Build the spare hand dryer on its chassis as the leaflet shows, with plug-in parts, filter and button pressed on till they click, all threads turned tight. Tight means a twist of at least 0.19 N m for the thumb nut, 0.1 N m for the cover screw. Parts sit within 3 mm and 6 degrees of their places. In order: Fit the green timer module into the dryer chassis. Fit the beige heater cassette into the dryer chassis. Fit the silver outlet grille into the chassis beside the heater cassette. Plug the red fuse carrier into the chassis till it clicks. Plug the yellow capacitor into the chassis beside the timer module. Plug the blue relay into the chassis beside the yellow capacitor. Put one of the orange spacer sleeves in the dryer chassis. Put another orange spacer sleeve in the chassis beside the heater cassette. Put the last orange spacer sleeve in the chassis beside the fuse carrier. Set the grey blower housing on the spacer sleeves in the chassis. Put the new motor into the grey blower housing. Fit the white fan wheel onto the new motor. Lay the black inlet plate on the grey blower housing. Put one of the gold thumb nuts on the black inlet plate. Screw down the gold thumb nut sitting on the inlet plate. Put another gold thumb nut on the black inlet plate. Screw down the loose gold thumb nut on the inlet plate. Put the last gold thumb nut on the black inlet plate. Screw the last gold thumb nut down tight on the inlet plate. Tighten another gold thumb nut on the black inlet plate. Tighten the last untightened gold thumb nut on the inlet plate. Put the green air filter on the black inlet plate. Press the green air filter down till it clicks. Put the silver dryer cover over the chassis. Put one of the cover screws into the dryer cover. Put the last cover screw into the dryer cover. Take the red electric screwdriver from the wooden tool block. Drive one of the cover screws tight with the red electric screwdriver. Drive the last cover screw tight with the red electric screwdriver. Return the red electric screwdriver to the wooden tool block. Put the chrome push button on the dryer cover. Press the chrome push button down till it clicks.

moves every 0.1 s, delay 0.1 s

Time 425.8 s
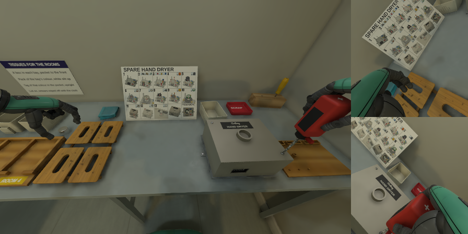C541 R594550307500600503470497595031t528526623i514574625m501571625r488558619l473567609e629553222 L408573318500600499456499410063t515492625i523414626m506413626r490459566l479461560e375535217

Rt492547474
hold
R501505500t493548474r501506502
Rt494548474r501502501
Rm502482494r501498499
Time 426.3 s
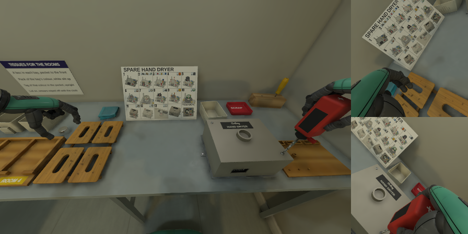C541 R594550307500600503469497595035t517525623i516575625m502575626r487564621l473567609e629553222 L408573318500600499456499410063t515492625i523414626m506413626r490459566l479461560e375535217

Rt500548474r502493498
Ri503465487m502479493r502489497
Ri503468488
Rt516551475i498474490r502489496
Rt523550476i493482493m497477493r502489496
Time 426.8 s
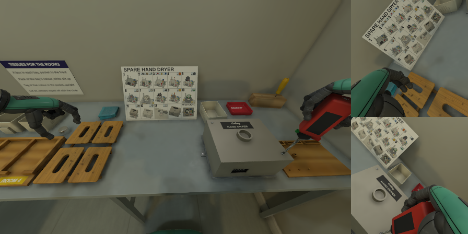C541 R593550307499600503469497595031t494524620i524564624m507576625r487567622l473567609e629553222 L408573318500600499456499410063t515492625i523414626m506413626r490459566l479461560e375535217

Rt528551476i497480492m497478493r502488496
Rt530551476
Rt531551475
R502504500t532552474
Rt533552473
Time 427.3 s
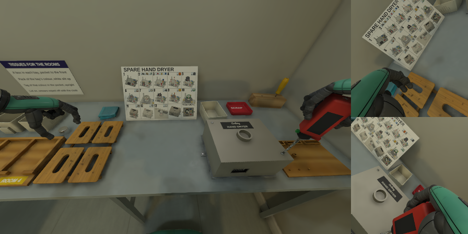C541 R593550307498600504467496594032t494523620i522564624m505576625r486567622l473567609e629554221 L408573318500600499456499410063t515492625i523414626m506413626r490459566l479461560e375535217

Rt534553473
R502505500
hold
hold
R502504500
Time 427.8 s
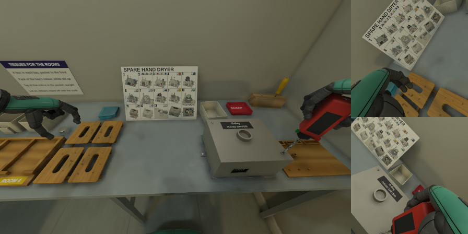C541 R593550307499600503467496594033t496523621i522565624m505576625r486566622l473567609e629553222 L408573318500600499456499410063t515492625i523414626m506413626r490459566l479461560e375535217

hold
hold
R501505500t532554471i498477491m498479493
hold
hold
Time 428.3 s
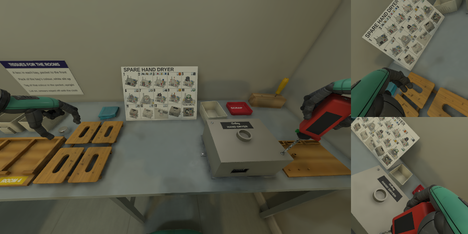C541 R593550307499600503467497594033t497522621i522565624m505576625r487566622l473567609e629553222 L408573318500600499456499410063t515492625i523414626m506413626r490459566l479461560e375535217

hold
hold
R502504500499501500500
R502504500499498500500
R502503500499497500500
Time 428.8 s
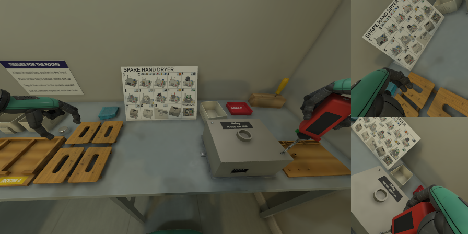C541 R593550307499600503464497593034t499522622i523566625m504576625r487565622l473567609e629553222 L408573318500600499456499410063t515492625i523414626m506413626r490459566l479461560e375535217

R501503500499496500500i497476490m499479494r502492496
R501503500500495500500
R501502500500495500500
R500502500499495499500r502490496
R500501500499495499500
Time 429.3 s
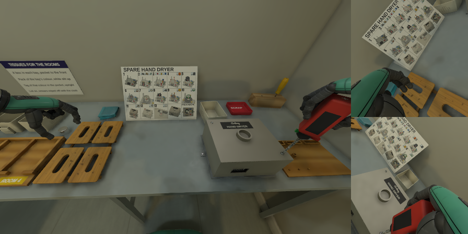C541 R594550307498600502452497588035t504522623i522569625m503576626r487564621l473567609e629552222 L408573318500600499456499410063t515492625i523414626m506413626r490459566l479461560e374535217

R500501500500495500500
R500500500500495500500t524554470i498471489m500480494r502494497
R500497499500495500500r502496498
R500493499501496500500
R499485500501499500500
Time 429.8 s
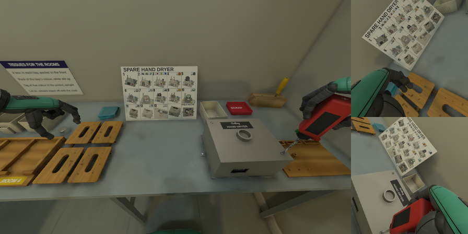C541 R594549306498600501439498580036t510522623i519571626m502575626r487562621l473567609e629551223 L408573318500600499456499410063t515492625i523414626m506413626r490459566l479461560e374535217

R499478500m501481494r501498499
R499478499t511552472i501469488m503480493r501501500
R498478499
hold
Ri502466487r501498500
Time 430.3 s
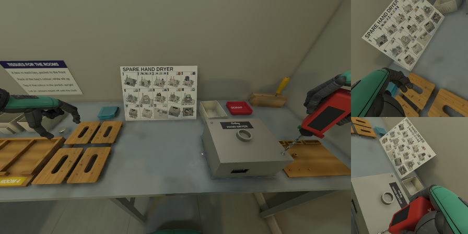C541 R594543307498600502440497580036t514524623i518574626m504575626r487562620l473567609e630548226 L408573318500600499456499410063t515492625i523414626m506413626r490459566l479461560e374535217

hold
Rt507550473r501500500
R501501500i496467487m499479492r500503501
hold
R499499498m499478492r500499500
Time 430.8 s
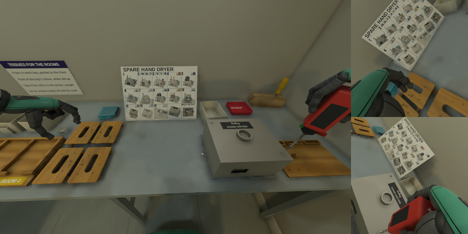C541 R594544307498600502441497580036t513524623i520573626m504576626r488563621l473567609e630548225 L408573318500600499456499410063t515492625i523414626m506413626r490459566l479461560e374535217

R499500498r500501500e499504503
Re500504501
Rr500503501
Rr501501500
hold
